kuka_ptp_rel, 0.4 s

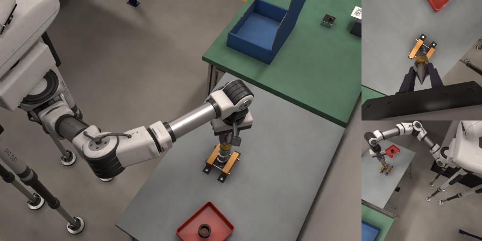R joints 25 112 -90 80 -69 94 106, 787 166 1006, 0 0 -100, -77 -63 0, 30. Torso joints 579. Base. Camera 877 -356 1932, -23 47 -85, 90 43 0

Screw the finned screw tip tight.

GRIP(69.3)
